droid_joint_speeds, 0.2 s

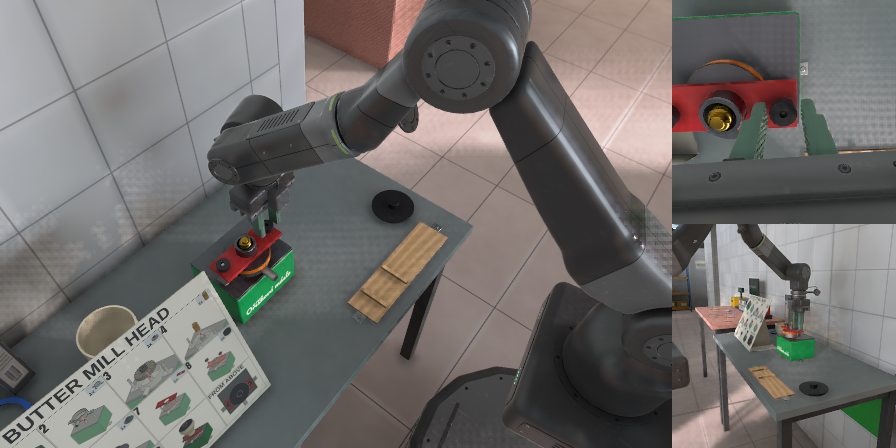R joints -10 55 69 0 56 -164, 659 36 147, 0 0 -100, -11 -99 0, 30. Torso joints 412. Base. Camera 284 482 868, 29 -55 -78, -87 -50 3

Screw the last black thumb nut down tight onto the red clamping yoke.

[-0.01, 0.00, 0.01, 0.00, 0.00, 0.00, 0.84, 0.000, 0.000, 0.000, 0.00]
